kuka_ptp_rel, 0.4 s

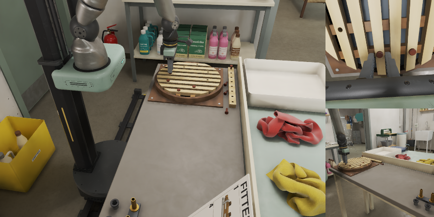R joints -4 28 17 135 -24 20 42, 376 117 69, 0 0 -100, 0 -100 0, 21. Torso joints 550. Base. Camera 545 -972 703, -15 77 -62, 98 17 -2

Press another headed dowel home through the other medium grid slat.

PTP_REL {A1 3.11, A2 0.88, A3 4.69, A4 -8.06, A5 1.46, A6 8.32, A7 -1.61}
